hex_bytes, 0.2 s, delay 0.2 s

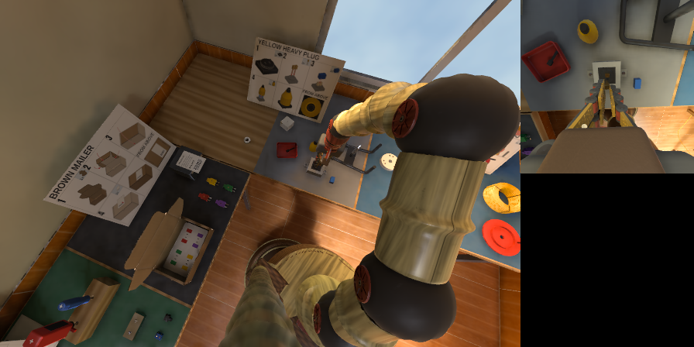R 261 836 372, 0 100 0, 93 0 -36, 9. Base. Camera 1720, 0 93 36, 100 0 0

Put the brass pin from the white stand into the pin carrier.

8087FA831800800800FFF800800800
